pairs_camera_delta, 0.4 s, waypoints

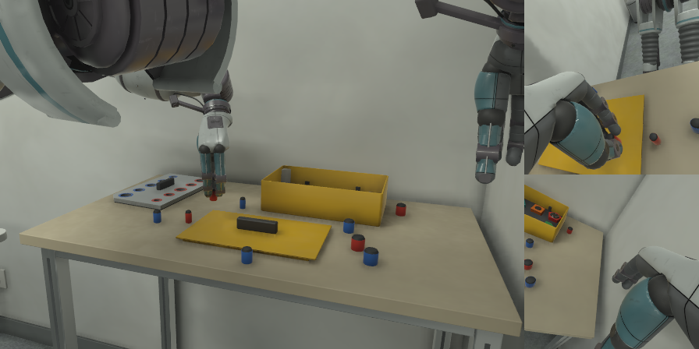R 307 -20 557, -2 97 25, 58 -19 79, 119, tips 21 -14 152, 30 130 154, 6 130 155. L -114 28 955, -1 97 25, -19 -24 95, 7, tips 22 -43 153, 30 -69 154, 6 -71 155. Base. Camera 351, 2 -97 -25

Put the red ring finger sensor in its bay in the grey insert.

R: position x=+0 y=+0 z=+0 rotation rx=-0.1 ry=+0.0 rz=+0.0 | L: position x=-94 y=-22 z=+115 rotation rx=+0.3 ry=+2.3 rz=+1.2 grip=-7 thumb thumb_x=+1 thumb_y=-11 thumb_z=-3 index index_x=+0 index_y=+7 index_z=-2 middle middle_x=+0 middle_y=+5 middle_z=-2 | base forward=+0 left=+0 turn_left=+0.0
